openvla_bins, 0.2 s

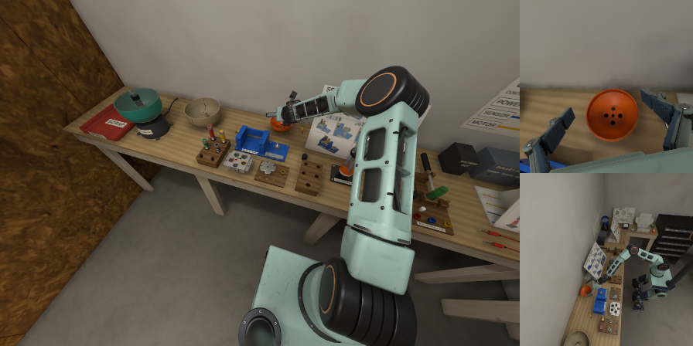R 119 -306 918, -2 -29 96, 100 -1 2, 135. Base. Camera 677, 0 -57 -82

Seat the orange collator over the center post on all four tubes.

130 129 133 116 140 145 255 128 128 128
